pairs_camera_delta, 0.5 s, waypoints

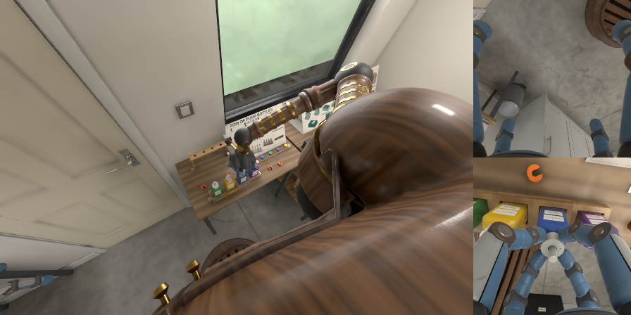R 31 75 899, 0 57 82, 99 11 -8, 30, tips 0 -25 179, 26 0 179, 0 25 180, -25 0 179. L -612 386 394, 0 57 82, 82 -47 32, 195, tips 0 110 179, 110 0 179, 0 -110 179, -110 0 179. Base. Head -35 55. Camera 1739, 0 -57 -82

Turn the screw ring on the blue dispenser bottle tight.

R: position x=+0 y=+1 z=+1 rotation rx=-0.3 ry=+26.5 rz=+38.2 grip=-18 thumb thumb_x=+0 thumb_y=+9 thumb_z=-4 index index_x=-12 index_y=+0 index_z=-6 middle middle_x=+0 middle_y=-12 middle_z=-6 ring ring_x=+11 ring_y=-1 ring_z=-5 | L: position x=-1 y=+0 z=+0 rotation rx=+0.0 ry=+0.0 rz=+0.0 | base forward=+0 left=+0 turn_left=+0.0
